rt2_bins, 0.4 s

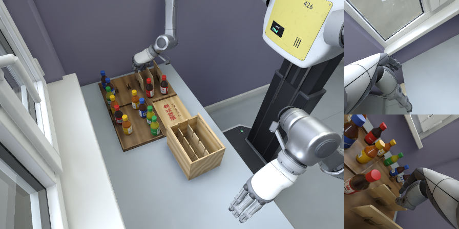R 579 -469 129, 8 -41 -91, 99 -3 10, 4, tips 16 36 134, 17 66 135, 7 47 80, -11 44 71. L 566 410 333, 0 0 -100, -98 -17 0, 104, tips 9 10 133, 25 -112 135, 7 -113 135, -11 -113 131. Base. Camera 867 538 964, -28 -58 -76, -90 43 0

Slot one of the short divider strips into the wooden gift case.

0 129 120 110 127 127 128 246 128 128 128 128 128 128 128 128 128 128 128 128 128 128 128 128 128 128 0 128 128 128 128 128 128 128 128 128 128 128 128 128 128 128
